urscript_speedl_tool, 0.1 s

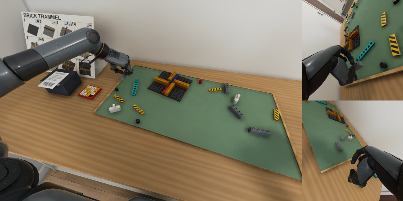R 520 334 133, 0 100 1, -21 -1 98, 7, tips 17 30 108, 25 63 109, 6 44 75, -13 40 66. L -131 391 551, 8 93 35, -100 6 8, 2, tips 17 -32 108, 25 -58 109, 6 -44 66, -13 -41 59. Base. Camera 456, 0 73 68, 100 0 0

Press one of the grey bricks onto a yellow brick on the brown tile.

speedl(in_tool([0.000, 0.000, 0.000, 0.00, 0.00, 0.00]), a=5) # right
rq_move(238) # right
set_thumb([0.000, 0.000, 0.000]) # right
set_index([0.000, 0.000, 0.000]) # right
set_middle([0.000, 0.000, 0.000]) # right
set_ring([0.000, 0.000, 0.000]) # right
speedl(in_tool([0.066, -0.215, -0.021, -0.34, -0.06, -0.99]), a=5) # left
rq_move(254) # left
set_thumb([-0.008, -0.012, -0.007]) # left
set_index([0.000, 0.000, 0.000]) # left
set_middle([0.000, 0.000, 0.000]) # left
set_ring([0.000, 0.000, 0.000]) # left
set_base([0.000, 0.000, 0.00])
